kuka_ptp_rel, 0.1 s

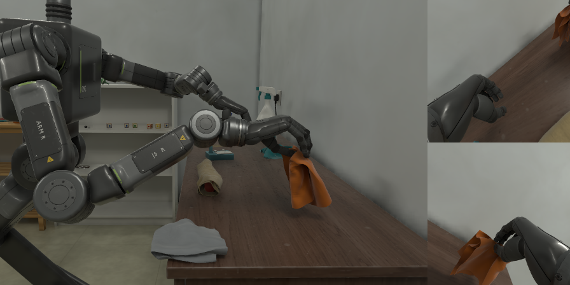R joints 22 24 -12 106 0 -37 27, 627 -249 946, 74 3 -68, 68 2 74, 0, tips 14 42 122, 21 57 125, 4 58 126, -13 52 122, -28 53 109. L joints 76 37 -80 113 33 -80 73, 528 91 925, 16 -1 -99, -98 7 -16, 18, tips 15 -30 125, 21 -64 126, 4 -63 126, -12 -63 122, -27 -66 109. Torso joints 279. Base. Camera 404 -996 1108, 4 98 -18, 100 -4 1

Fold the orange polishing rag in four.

R: PTP_REL {A1 0.18, A2 -0.02, A3 -0.08, A4 -0.50, A5 0.09, A6 0.23, A7 -0.03}
R: GRIP(0.0)
L: PTP_REL {A1 -0.01, A2 -0.18, A3 -0.03, A4 -0.48, A5 0.08, A6 0.23, A7 -0.18}
SET_base({forward -24.6, left 0.1, turn_left -0.02})
